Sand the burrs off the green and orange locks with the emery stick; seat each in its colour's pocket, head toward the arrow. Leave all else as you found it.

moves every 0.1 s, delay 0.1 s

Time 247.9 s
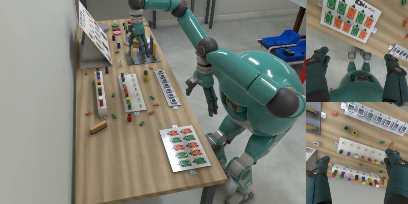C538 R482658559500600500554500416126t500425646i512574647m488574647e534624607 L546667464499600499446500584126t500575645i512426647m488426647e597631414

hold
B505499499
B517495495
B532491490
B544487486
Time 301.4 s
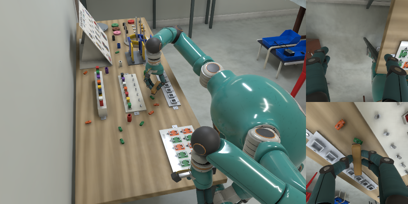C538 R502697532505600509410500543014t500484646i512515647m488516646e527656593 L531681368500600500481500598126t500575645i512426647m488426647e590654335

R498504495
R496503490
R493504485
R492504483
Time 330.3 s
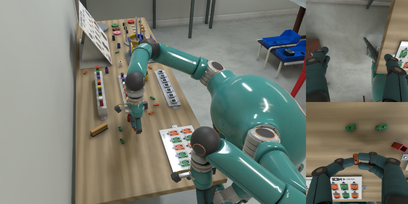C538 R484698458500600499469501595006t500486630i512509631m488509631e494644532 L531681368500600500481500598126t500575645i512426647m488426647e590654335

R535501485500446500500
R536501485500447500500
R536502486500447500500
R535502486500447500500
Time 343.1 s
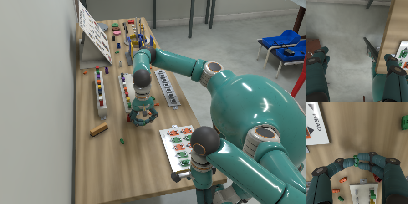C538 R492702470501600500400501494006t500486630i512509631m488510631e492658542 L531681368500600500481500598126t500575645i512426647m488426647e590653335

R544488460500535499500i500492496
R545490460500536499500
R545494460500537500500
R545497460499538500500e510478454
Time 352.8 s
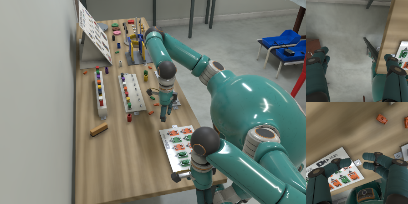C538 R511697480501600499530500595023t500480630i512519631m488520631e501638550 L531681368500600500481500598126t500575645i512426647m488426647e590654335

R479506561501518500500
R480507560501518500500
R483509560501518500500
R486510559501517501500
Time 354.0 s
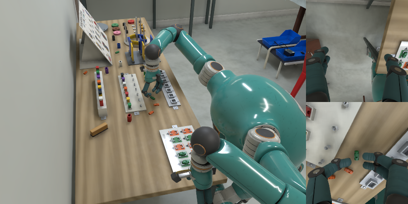C538 R499703526501600500570500571023t500480630i512519631m488520631e529653593 L531681368500600500481500598126t500575645i512426647m488426647e590654335

R500515499500498500500t500506500i500496500m500495500
R500514500i500495500
R500509500t500506500i500495500m500494500
Ri500495500m500494500
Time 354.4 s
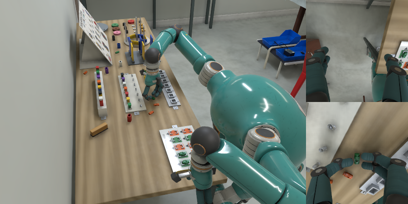C538 R499708526501600500569500573015t500484630i512516631m488516631e529654593 L531681368500600500481500598126t500575645i512426647m488426647e590654335

R500501500t500502500i500495500m500494500
Rt500503500i500495500m500494500
Rt500503500i500495500m500494500
Rt500499500i500495500m500499500
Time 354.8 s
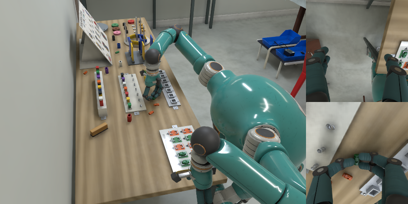C538 R499709526501600500569500573007t500487630i512511631m488510632e529654593 L531681368500600500481500598126t500575645i512426647m488426647e590654335

R500499500t500501498i500499499m500498498
R500494500t500505496i500497497m500496496
R500488498500499500500t500508495i500496497m500494497
R502486486500495500500t500509495i500495497m500493497e489491489
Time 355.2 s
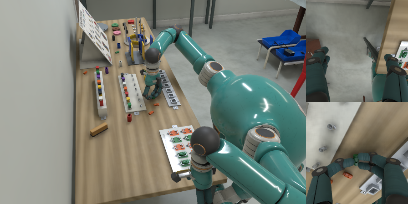C538 R499707526501600500569500573006t500486630i512509631m488510631e529654593 L531681368500600500481500598126t500575645i512426647m488426647e590654335

R504487471500489500500i500494497
R507487455500484500500m500492496
R511488445500482499500
R517489441500481500500e463479453
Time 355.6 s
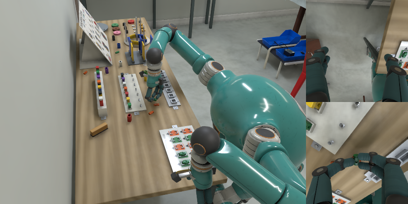C538 R501701512501600500555500584006t500486630i512510631m488510631e521649586 L531681368500600500481500598126t500575645i512426647m488426647e590654335

R523491442499480500500
R529493444499480500500
R534497447499481499500
R538501449499481499500e482484442
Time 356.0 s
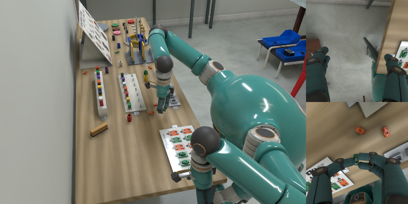C538 R512698487501600500528500596006t500486630i512510631m488510631e506641564 L531681368500600500481500598126t500575645i512426647m488426647e590654335

R540503451499480500500
R541506452499479500500
R539509454499479499500
R533510461499481499500e498498446
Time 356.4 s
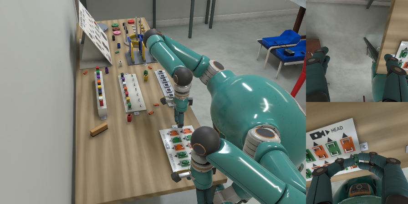C538 R531700464501600500494500600006t500486630i512509631m488510631e499635530 L531682368500600500481500598126t500575645i512426647m488426647e590654335

R525508470499485500500e502498458
R514504484500492500500
R505501494
hold
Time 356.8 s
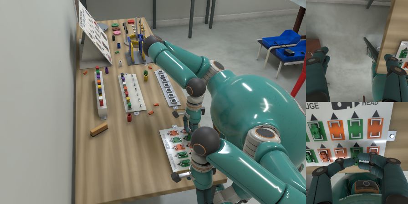C538 R538702455501600501480500598006t500486630i512509631m488510631e499635518 L531681368500600500481500598126t500575645i512426647m488426647e590654335

R499500501499500500500
hold
hold
R499507500
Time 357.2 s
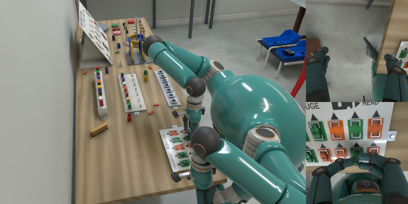C538 R538702455501600500480500598006t500486630i512509631m488510631e499635518 L531681368500600500481500598126t500575645i512426647m488426647e590654335

R498513501t500507496i500495497m500494497
R498511501t500502499i500498499m500498499
R499505501t500499500i500501500m500501500
Rt500498500i500502500m500502500
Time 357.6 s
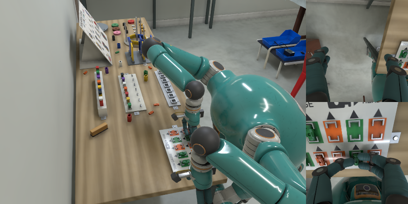C538 R537706456501600500480500598006t500486630i512509631m488510631e498637518 L531682368500600500481500598126t500575645i512426647m488426647e590654335

Rt500496500i500504500m500504500
Rt500497500i500505500m500505500
Rt500499500
R500499500t500501499m500502499
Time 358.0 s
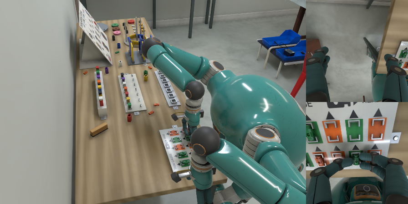C538 R537706456501600500480500598013t500483630i512513631m488514631e498637518 L531681368500600500481500598126t500575645i512426647m488426647e590654335

R500493500
R498487501500501500500t500498500i500503500m500503500
R490486511t500496500i500505500m500505500
R481488523
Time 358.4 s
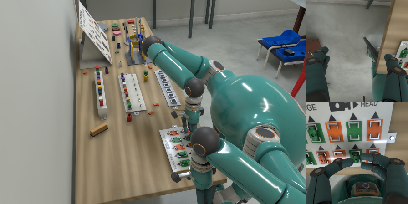C538 R536703456501600500481500598016t500483630i512516631m488516631e499636519 L531682368500600500481500598126t500575645i512426647m488426647e590654335

R471489535500501500500e500503549
R465488543e503507559
R461491547501501500500t500499500e506512563
R460495548501502500500e511514560
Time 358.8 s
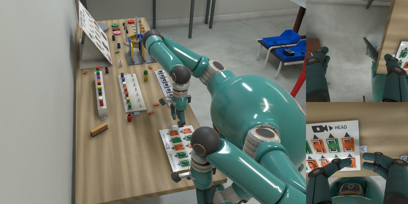C538 R521697475501600499482501598023t500480630i512520631m488520631e499639546 L531682368500600500481500598126t500575645i512426647m488426647e590654335

R462500549e516515558
R466505551501501500500e520517556
R472509554501501500500e525518554
R479512555e530517550
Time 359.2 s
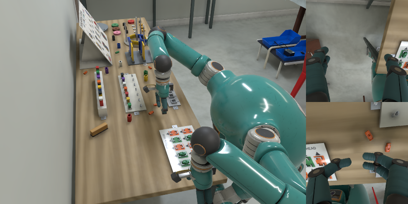C538 R507699497502600499484501599023t500479630i512520631m488520631e508646571 L531681368500600500481500598126t500575645i512426647m488426647e590654335

R488512548501501501500
R494510537
R498505520501501500500
R500502506
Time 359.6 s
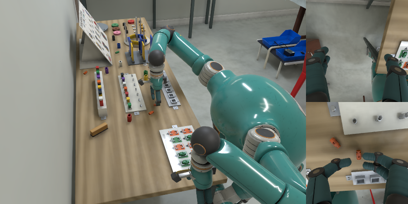C538 R503703512501600500486500599023t500479630i512520631m488520631e517651584 L531681368500600500481500598126t500575645i512426647m488426647e590654335

hold
hold
R499508499500499501500
R499515499499498501500t500505500i500495500m500496500
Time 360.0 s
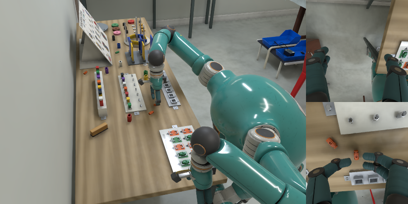C538 R503704513501600500486500599023t500479630i512520631m488520631e518651585 L531681368500600500481500598126t500575645i512426647m488426647e590654335

R499514499m500495500
R499509499t500505500i500495500m500495500
Rt500503500i500494500m500495500
R500501500t500503500i500495500m500495500
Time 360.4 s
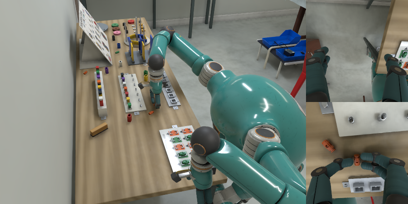C538 R503709512501600500484501599013t500485630i512514631m488515631e518653585 L531682368500600500481500598126t500575645i512426647m488426647e590654335

Rt500503500i500494500m500495500
Rt500503500i500494500m500495500
Rt500504500i500494500m500495500
R500499500t500500499i500499499m500499499
